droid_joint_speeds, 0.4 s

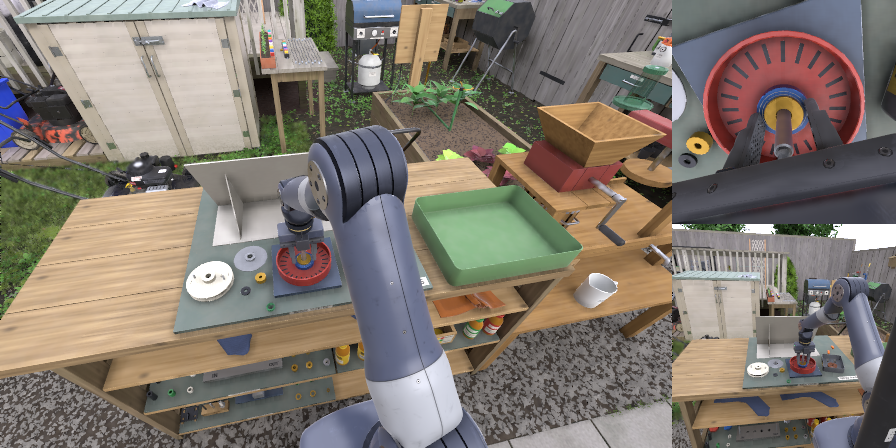R joints -13 45 79 0 56 13, 548 111 57, 0 0 -100, -1 -100 0, 45. Torso joints 531. Base. Camera 21 136 690, 70 -15 -70, -22 -98 0

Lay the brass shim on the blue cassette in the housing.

[0.00, -0.03, -0.01, 0.00, 0.04, 0.00, 0.55, 0.000, 0.000, 0.000, 0.000]
